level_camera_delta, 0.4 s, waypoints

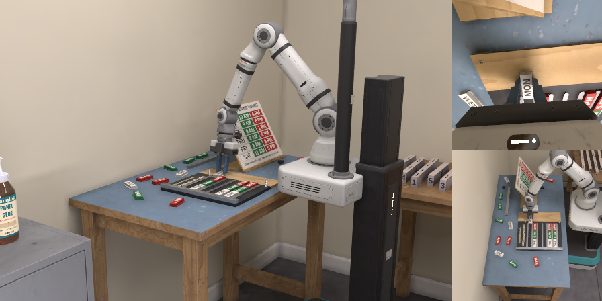R -13 636 2271, -9 99 -13, 83 0 -56, 23. Base. Camera 669, 0 24 97, 100 0 0

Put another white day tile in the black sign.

R480501469500500500477 B500500500
